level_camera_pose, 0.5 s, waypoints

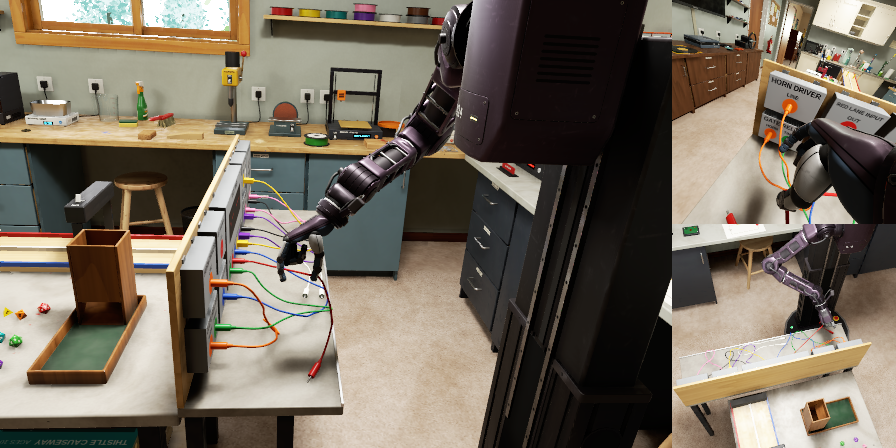R -43 425 787, -1 91 -42, -100 -3 -3, 27, tips -5 13 102, 17 68 106, 6 37 58, -8 35 51, -18 34 46. Base. Camera 611, 2 38 93, 100 -6 0
R489606447499591458400497497027t500500500i500500500m500500500r500500500l500500500 B500500500

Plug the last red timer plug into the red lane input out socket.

R491605444502590456400500496034t514493502m500500499
